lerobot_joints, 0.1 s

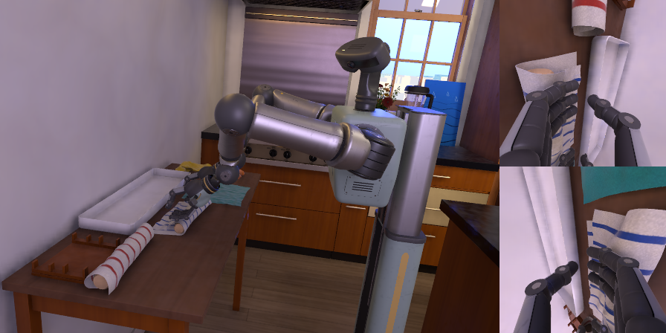R joints 107 22 -123 112 -58 -44 -3, 635 -100 65, 75 -1 -66, -66 0 -75, 13, tips 0 -16 145, 23 15 147, 0 15 147, -23 15 147. L joints 106 18 -123 111 -58 -44 -2, 634 71 66, 76 -2 -65, 65 0 76, 14, tips 0 17 145, 23 -15 147, 0 -15 147, -23 -15 147. Torso joints 684. Base. Camera 268 1154 545, 11 -96 -27, -99 -13 8
{"right_j1.pos": 106.6, "right_j2.pos": 21.6, "right_j3.pos": -123.1, "right_j4.pos": 111.7, "right_j5.pos": -57.5, "right_j6.pos": -43.7, "right_j7.pos": -3.4, "right_grip.pos": 11, "right_thumb_x.pos": 0.0, "right_thumb_y.pos": -16.3, "right_thumb_z.pos": 144.6, "right_index_x.pos": 23.0, "right_index_y.pos": 14.9, "right_index_z.pos": 146.9, "right_middle_x.pos": 0.0, "right_middle_y.pos": 14.7, "right_middle_z.pos": 146.9, "right_ring_x.pos": -23.0, "right_ring_y.pos": 14.8, "right_ring_z.pos": 146.6, "left_j1.pos": 106.1, "left_j2.pos": 18.0, "left_j3.pos": -122.5, "left_j4.pos": 110.8, "left_j5.pos": -57.7, "left_j6.pos": -44.5, "left_j7.pos": -1.5, "left_grip.pos": 11, "left_thumb_x.pos": 0.0, "left_thumb_y.pos": 16.7, "left_thumb_z.pos": 144.7, "left_index_x.pos": 23.0, "left_index_y.pos": -15.0, "left_index_z.pos": 146.6, "left_middle_x.pos": 0.0, "left_middle_y.pos": -14.8, "left_middle_z.pos": 146.7, "left_ring_x.pos": -23.0, "left_ring_y.pos": -14.6, "left_ring_z.pos": 146.8, "t1.pos": 683.6, "forward.pos": 0.0, "left.pos": 0.0, "turn_left.pos": 0.0}

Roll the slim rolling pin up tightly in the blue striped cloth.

{"right_j1.pos": 106.5, "right_j2.pos": 21.5, "right_j3.pos": -123.2, "right_j4.pos": 111.7, "right_j5.pos": -57.5, "right_j6.pos": -44.2, "right_j7.pos": -3.3, "right_grip.pos": 11, "right_thumb_x.pos": 0.0, "right_thumb_y.pos": -16.9, "right_thumb_z.pos": 144.6, "right_index_x.pos": 23.0, "right_index_y.pos": 14.8, "right_index_z.pos": 147.0, "right_middle_x.pos": 0.0, "right_middle_y.pos": 15.0, "right_middle_z.pos": 147.0, "right_ring_x.pos": -23.0, "right_ring_y.pos": 15.3, "right_ring_z.pos": 147.3, "left_j1.pos": 106.0, "left_j2.pos": 18.0, "left_j3.pos": -122.7, "left_j4.pos": 110.6, "left_j5.pos": -57.3, "left_j6.pos": -45.4, "left_j7.pos": -1.7, "left_grip.pos": 11, "left_thumb_x.pos": 0.0, "left_thumb_y.pos": 16.0, "left_thumb_z.pos": 145.1, "left_index_x.pos": 23.0, "left_index_y.pos": -15.4, "left_index_z.pos": 147.3, "left_middle_x.pos": 0.0, "left_middle_y.pos": -14.7, "left_middle_z.pos": 146.7, "left_ring_x.pos": -23.0, "left_ring_y.pos": -14.5, "left_ring_z.pos": 146.8, "t1.pos": 683.6, "forward.pos": 0.0, "left.pos": 0.0, "turn_left.pos": 0.0}
